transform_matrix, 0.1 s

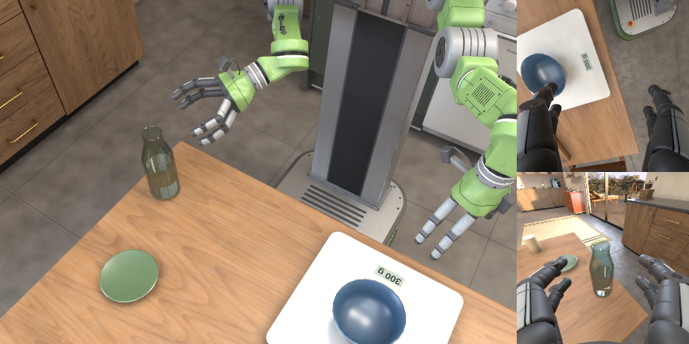R 464 -206 208, 80 -50 -34, -53 -85 0, 103, tips 18 -59 147, 18 60 147, -18 60 147, -18 -59 147. L 427 365 215, 3 -7 -100, -93 36 -5, 126, tips 18 74 147, 18 -74 147, -18 -74 147, -18 74 147. Camera 1019 326 960, -53 -34 -78, -54 84 0
right matrix: 0.292 -0.529 0.797 0.464 -0.179 -0.849 -0.497 -0.206 0.940 0.002 -0.342 0.208; gripper: 0.103; thumb: 0.018 -0.059 0.147; index: 0.018 0.060 0.147; middle: -0.018 0.060 0.147; ring: -0.018 -0.059 0.147
left matrix: -0.358 -0.933 0.027 0.427 -0.932 0.355 -0.066 0.365 0.052 -0.048 -0.997 0.215; gripper: 0.126; thumb: 0.018 0.074 0.147; index: 0.018 -0.074 0.147; middle: -0.018 -0.074 0.147; ring: -0.018 0.074 0.147

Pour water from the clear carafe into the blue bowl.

right matrix: 0.291 -0.529 0.797 0.464 -0.179 -0.849 -0.497 -0.206 0.940 0.002 -0.342 0.187; thumb: 0.018 -0.060 0.147; ring: -0.018 -0.060 0.147
left matrix: -0.358 -0.933 0.028 0.427 -0.932 0.355 -0.065 0.365 0.051 -0.049 -0.997 0.193
